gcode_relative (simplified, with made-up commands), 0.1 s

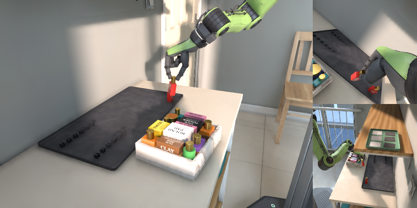R 382 -412 945, 7 -11 -99, 67 -73 13, 5, tips 16 32 124, 16 58 126, 6 45 63, -10 43 56. Base. Camera 844 216 1189, -48 -77 -41, -85 53 -1

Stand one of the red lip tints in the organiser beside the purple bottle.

G91 G1 X-9.1 Y12.8 Z-3.7 A0.4 B0.4 C4.0 S0.0
